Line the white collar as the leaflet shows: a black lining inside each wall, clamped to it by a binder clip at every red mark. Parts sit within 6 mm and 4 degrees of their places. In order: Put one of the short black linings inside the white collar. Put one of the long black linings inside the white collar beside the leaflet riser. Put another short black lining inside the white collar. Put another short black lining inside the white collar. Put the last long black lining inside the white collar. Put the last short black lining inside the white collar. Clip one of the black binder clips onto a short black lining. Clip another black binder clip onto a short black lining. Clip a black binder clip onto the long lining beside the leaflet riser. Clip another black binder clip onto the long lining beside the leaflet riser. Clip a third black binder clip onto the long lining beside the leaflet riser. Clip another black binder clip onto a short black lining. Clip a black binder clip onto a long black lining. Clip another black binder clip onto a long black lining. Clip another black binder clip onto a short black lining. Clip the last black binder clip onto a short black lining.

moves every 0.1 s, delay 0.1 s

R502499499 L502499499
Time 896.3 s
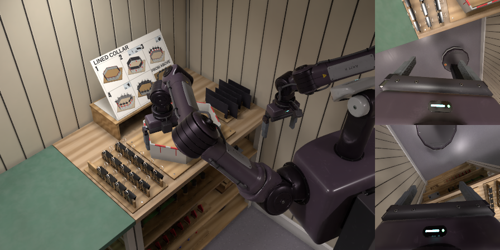C541 R581743516500600500408500460110e655643495 L477738496500600500591500540110e503661425

B502500503
B507500510
B515499519
B523499528
R499501503 B529499537
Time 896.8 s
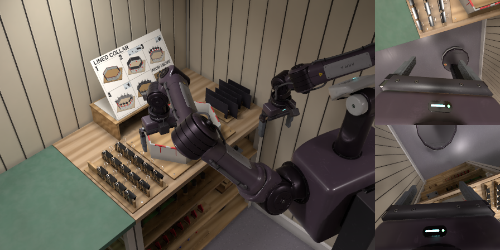C541 R577742518500600500410500456110e652643499 L473737494500600500590500544110e502661424

B535499545
B540498551
B544499556
B546499560
B548499563
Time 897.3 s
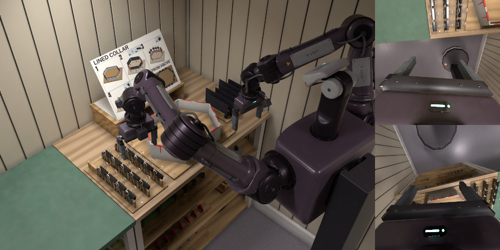C541 R551743529500600500420500440110e630644523 L454738486500600500580500560110e496661423

B549500563
B549500562
B547499561
B544499558
L503498499 B540499552
